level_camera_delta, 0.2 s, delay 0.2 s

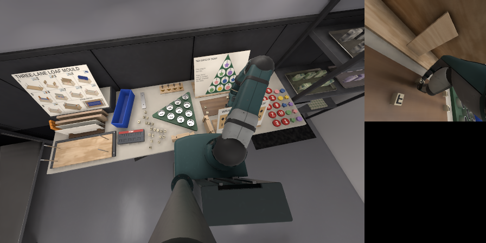R 349 861 462, -22 98 3, -14 0 -99, 3, tips 15 33 124, 16 59 125, 6 44 74. Base. Head -3 68. Camera 893, 0 93 37, 100 0 0

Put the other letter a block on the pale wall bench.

R500483500500500500497t501510497i501491497m500500496 B500500500
